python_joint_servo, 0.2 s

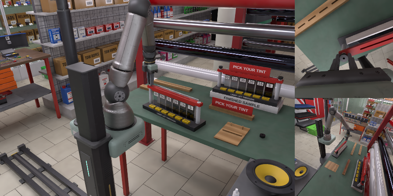R joints 31 18 52 126 -20 45 58, 413 102 165, 0 0 -100, -40 -92 0, 25. Torso joints 564. Base. Camera -654 -767 715, 69 58 -43, 63 -78 -4
arm.servo_j([0.543, 0.314, 0.914, 2.194, -0.354, 0.780, 1.018])
arm.gripper.move(0.025)
torso.move(0.564)
base.move(0.000, 0.000, 0.000)

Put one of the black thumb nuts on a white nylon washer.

arm.servo_j([0.427, 0.277, 0.777, 2.194, -0.284, 0.769, 1.456])
arm.gripper.move(0.015)
